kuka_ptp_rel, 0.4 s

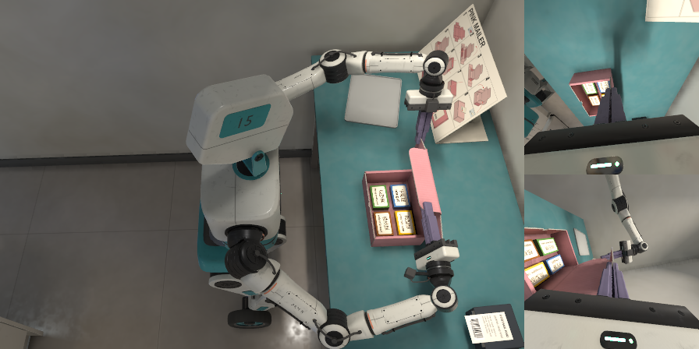R joints 55 33 -31 70 132 -77 41, 560 -91 1124, 0 100 0, 33 0 94, 2. L joints 100 26 -79 46 110 -99 -64, 601 169 1073, -3 -42 -91, 100 0 -3, 2. Torso joints 345. Base. Camera 149 -613 2329, -4 47 -88, 100 -1 -5

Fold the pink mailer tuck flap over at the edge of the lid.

R: PTP_REL {A1 -3.90, A2 -3.82, A3 6.15, A4 -1.78, A5 -5.86, A6 -3.87, A7 -36.36}
R: GRIP(0.0)
L: PTP_REL {A1 0.01, A2 0.04, A3 0.00, A4 0.10, A5 0.00, A6 0.02, A7 0.06}
L: GRIP(0.0)
